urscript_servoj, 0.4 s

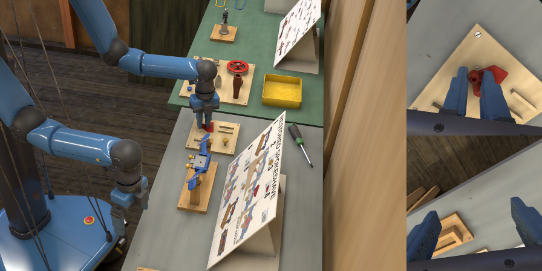R joints -1 31 74 0 -105 1, 613 -210 132, 0 0 -100, 0 100 0, 94. L joints 16 17 77 0 -94 -58, 523 345 32, 0 0 -100, 66 75 0, 21. Torso joints 791. Base. Camera 1166 -887 1157, -35 68 -65, 87 49 4
servoj([-0.0110, 0.5342, 1.2901, -0.0005, -1.8243, 0.0107]) # right
rq_move(0) # right
servoj([0.2815, 0.2972, 1.3473, -0.0037, -1.6427, -1.0061]) # left
rq_move(199) # left
set_torso([0.791])
set_base([0.000, 0.000, 0.0000])

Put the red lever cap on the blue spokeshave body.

servoj([-0.0111, 0.5351, 1.2883, -0.0005, -1.8236, 0.0109]) # right
servoj([0.2848, 0.3027, 1.3387, 0.0024, -1.6436, -1.0088]) # left
rq_move(232) # left
